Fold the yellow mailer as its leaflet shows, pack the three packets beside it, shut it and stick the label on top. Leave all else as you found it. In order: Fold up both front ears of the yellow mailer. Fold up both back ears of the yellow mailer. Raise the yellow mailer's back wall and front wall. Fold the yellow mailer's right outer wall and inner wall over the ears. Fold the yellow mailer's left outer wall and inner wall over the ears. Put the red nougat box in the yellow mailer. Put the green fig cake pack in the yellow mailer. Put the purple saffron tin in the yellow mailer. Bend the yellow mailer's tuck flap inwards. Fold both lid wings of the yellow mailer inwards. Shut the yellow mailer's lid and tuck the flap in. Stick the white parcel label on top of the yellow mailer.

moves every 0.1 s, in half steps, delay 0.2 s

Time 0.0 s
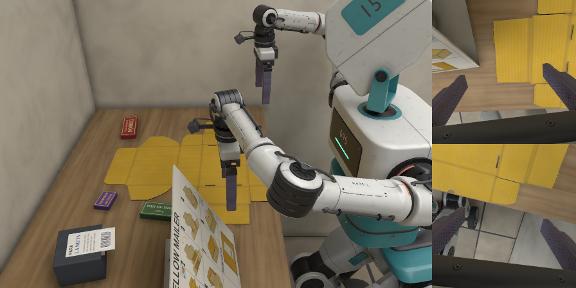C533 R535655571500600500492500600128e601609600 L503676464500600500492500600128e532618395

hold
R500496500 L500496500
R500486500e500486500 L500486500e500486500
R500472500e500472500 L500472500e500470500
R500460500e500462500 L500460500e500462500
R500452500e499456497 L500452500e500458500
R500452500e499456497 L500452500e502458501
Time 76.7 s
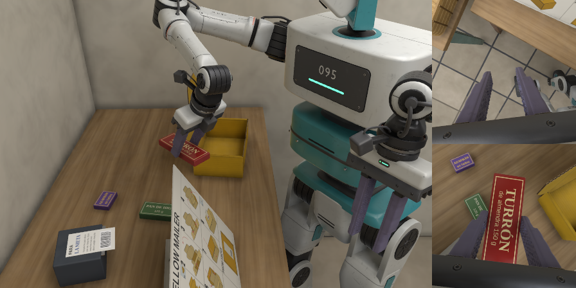C533 R478647472466588533571500571054e468566514 L561632376488599491442500582040e634576346

R572470412498488499500e543452398
R563472419498490499500e542466411
R547478433498492499500e534484432
R531484449498494499500
R515490472
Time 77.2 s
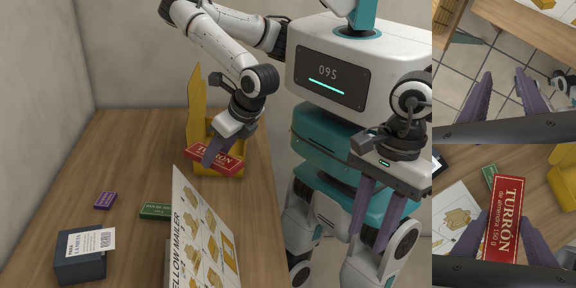C533 R496639450463588530563500578054e478558488 L561632376488599492442500582040e634576347

R505496491500498500500
hold
hold
hold
B500500496
B500500488
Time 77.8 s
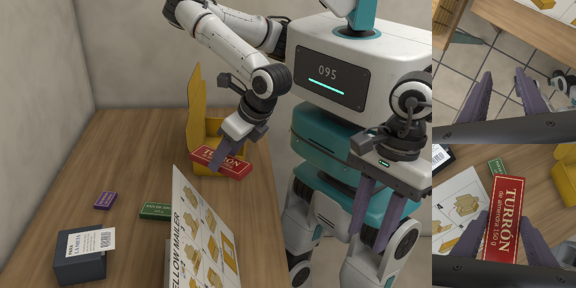C533 R498638446463588529562500579054e480557484 L561632376488599492442500582040e634576347

B500500480
R499500502 B500500472
B500500464
L499500502 B500500457
B500500451
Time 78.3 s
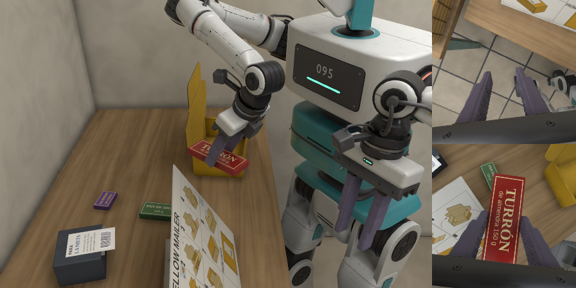C533 R496638453465588532567500574054e481557491 L554632378487599493448500586040e627576344

B500500444
B500500438
R499498502 B500500434
L497500501 B500500430
R500500500500502500500 B500500426
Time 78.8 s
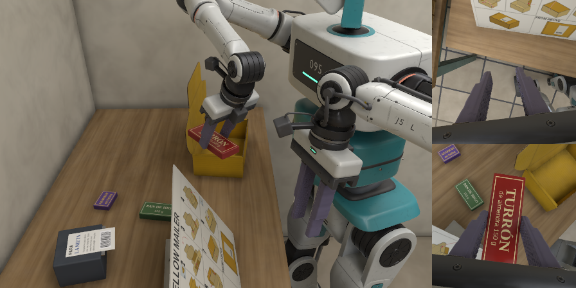C533 R493638473473588538581500558054e486557512 L533632387486599495467500595040e600576339

R500500500 L500500500 B500500422
B500500421
R502498501 B500500420
B500500420
B500500420
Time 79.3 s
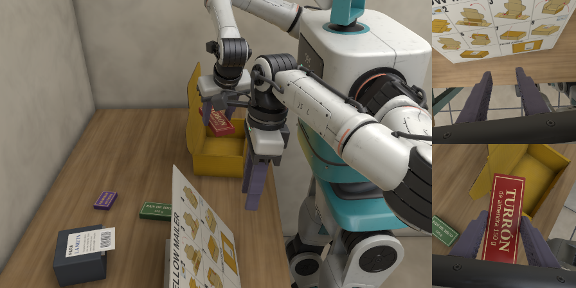C533 R497638503487588545596500528054e505557545 L508632409486599500500500600040e551576343

B500500421
B500500424
B500500427
B500500431
B500500435
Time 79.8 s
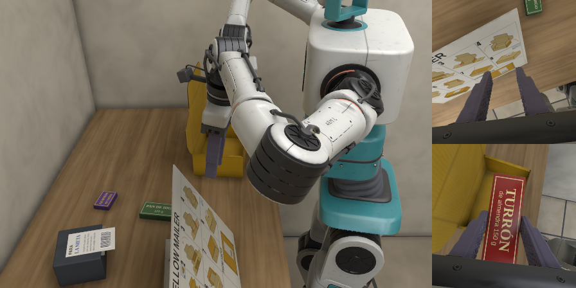C533 R508638527500588547600500501054e524557563 L493632433486599504527500596040e520575356

B500500440
B500500446
B500500453
L501500498 B500500460
R498500499 B500500468
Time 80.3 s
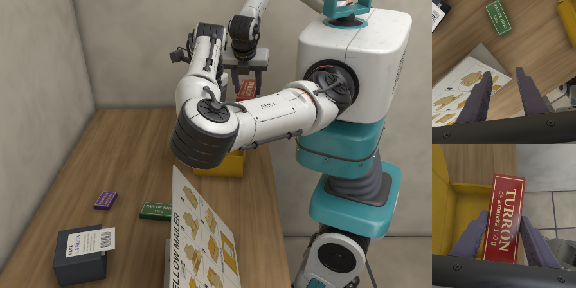C533 R523638545511588545597500476054e551557577 L485632458488599507550500587040e489575379

B500500475
R499498497 B500500483
R499498497500498500500 L499500497 B500500491
hold
hold
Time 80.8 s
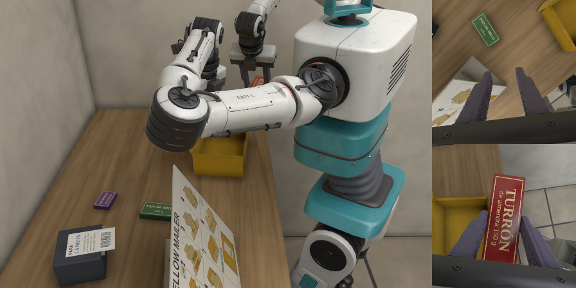C533 R529638550515588544595500468054e559557580 L484632467488599508557500582040e481576388

hold
hold
R477528495500496500500
R454560491500490500500
R442580488500488500500
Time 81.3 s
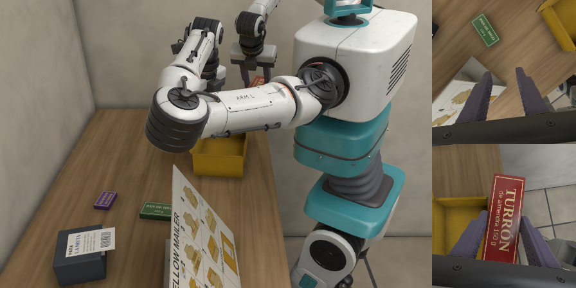C533 R527641549514588544595500470054e558559579 L484632467488599508557500582040e482576387

R435588489500486500500
R431590486500486500500
R431592486500486500500
R442596488501486503500
R454600491501490503500
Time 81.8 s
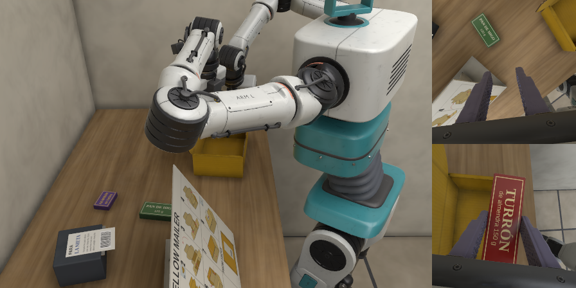C533 R510665546510588546598499482054e545575569 L484632467488599508557500582040e482576387

R474598493499494502500
R490592497
R498576499
R500560500
R500542500
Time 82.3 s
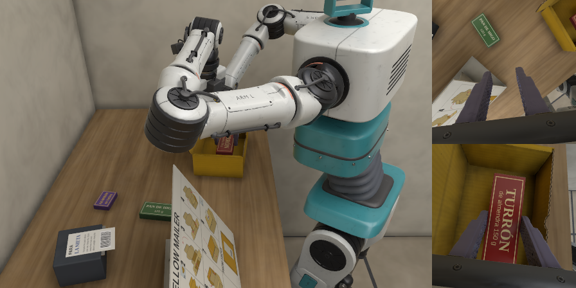C533 R503689544507588547599499487054e540590563 L484632467488599508557500582040e482576387

R500526500
R500514500e504520505
R500508500500500500516e506522509
R500504500
hold
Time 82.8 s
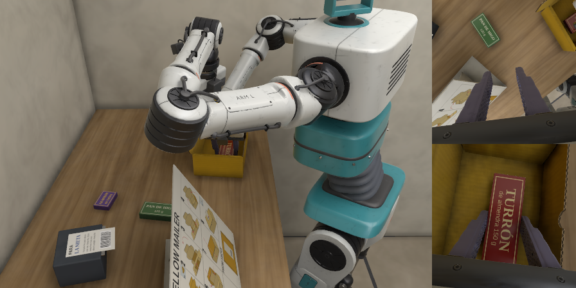C533 R503698544506588546599500487054e540598562 L484632467488599508557500582040e482576387

hold
hold
hold
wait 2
R500464500 L477536503495492492529
R500424500 L452572506492482486500
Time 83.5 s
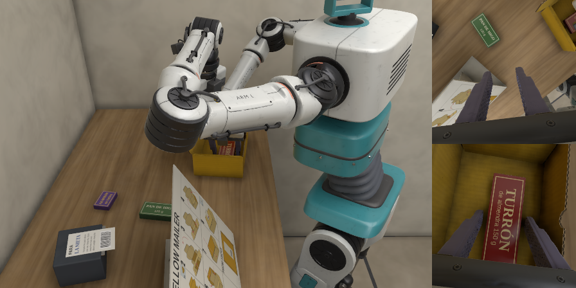C533 R503698544507588547599500487070e540599562 L484632467488599508557500582040e482576387

R499396502 L438592509490476482500
R504388509497496501460 L433602511488474481500
R517416545491474504460 L432606513489474479500
R533452585480452506460 L431606514491474480500e470518554
R541466602475444506500 L432602515492476481500
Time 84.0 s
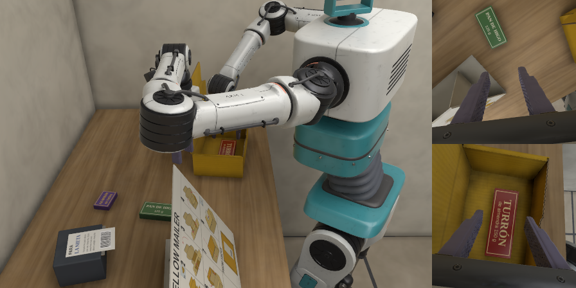C533 R503677545505589546599501488070e542586568 L472651468501600500543500590059e476580394

R543464603475444503460 L437594516494476482500
R544462601477444500469 L447580510498480485500
R546464602479444499500 L458562507499484490500
R545466600485446498500 L478534505499490495500
R541470590490448497500 L493510503
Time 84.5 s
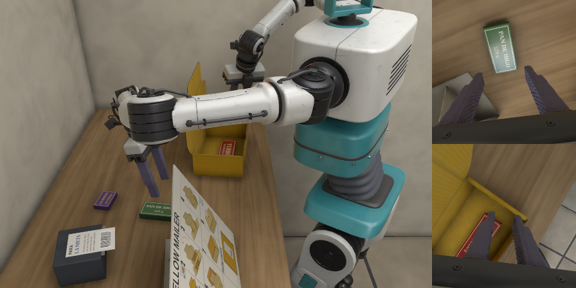C533 R515664574481596519590509542030e589575605 L453679472523597495520500598069e468589411

R534474572495456497500e576504509 L497500501
R525482552498466496500e547500503
R513492529499480497500
R504498509
hold
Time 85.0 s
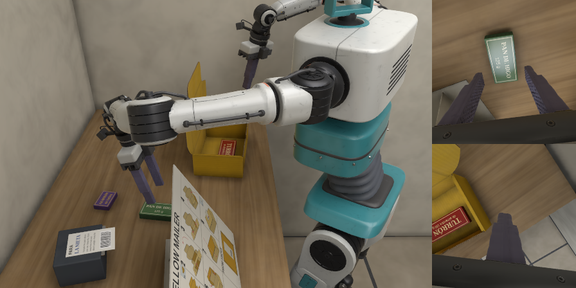C533 R523657593479598503568513572000e609576609 L452682472524597496517500598069e468590413

hold
L503526499
L505554499
L509564496e497520512
L507560497
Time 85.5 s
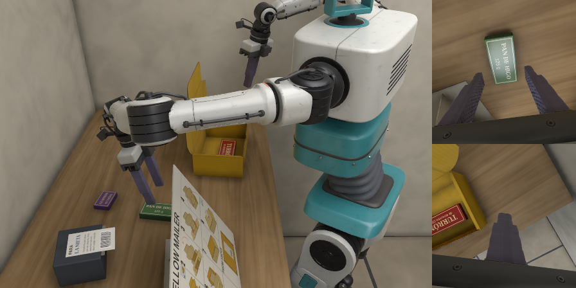C533 R524657594479598502566512574000e609576609 L452684472524597496517500598069e468591413

L505546499
L505534499
L503518499
L500506500
hold
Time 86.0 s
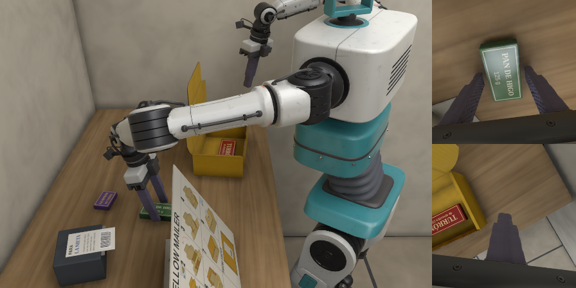C533 R524657594479598502566512574000e609577609 L454699471524597495517500598069e467597416

L500500500500500500497
hold
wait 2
L500500500500500500497
L500500500500500500497
L500500500500500500497
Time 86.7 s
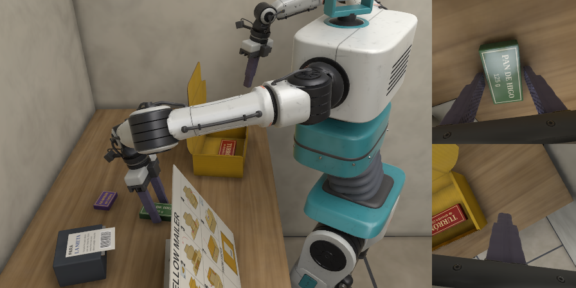C533 R524657594479598502566512574000e609577609 L454699471524597495517500598065e467597416

L500500500500500500497
L500500500500500500497
L500500500500500500497
L500500500500500500497
L500500500500500500497
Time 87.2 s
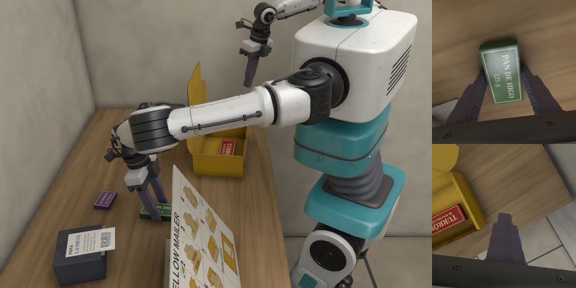C533 R524657594479598502566512574000e609577609 L454699471524597495517500598057e467597416

L500500500500500500497
L500500500500500500497
hold
L500500500500500500497
hold
L500500500500500500497
L500496500
L500472500500500500497
L499446502
